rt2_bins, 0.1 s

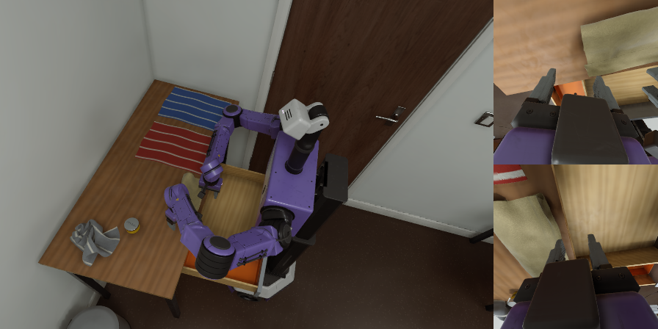R 354 19 163, 0 0 -100, -100 0 0, 46. L 434 196 211, 0 0 -100, -43 -90 0, 74. Base. Camera 215 655 1365, 1 -58 -82, -97 -21 14

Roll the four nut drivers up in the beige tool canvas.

0 137 130 127 128 128 128 130 128 128 128 128 128 128 54 128 128 128
